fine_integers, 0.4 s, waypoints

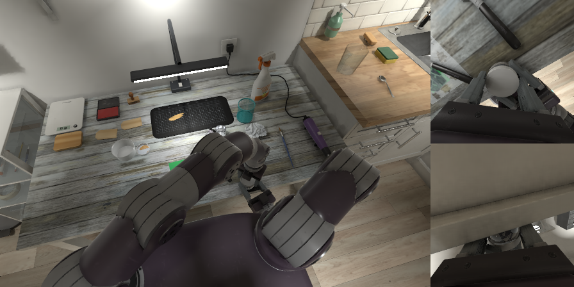R 329 -240 17, 97 26 0, -26 97 -1, 60. L 332 -239 45, 0 0 -100, -71 -71 0, 63. Camera 9 -20 873, 53 -13 -84, -24 -97 0
32946,-23969,1725,-2126,15621,1977,5986,33245,-23930,4517,29003,-12020,94,6277

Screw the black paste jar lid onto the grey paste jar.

32980,-23878,1825,-2406,15553,2402,7486,33252,-23895,4521,28786,-12548,80,7627
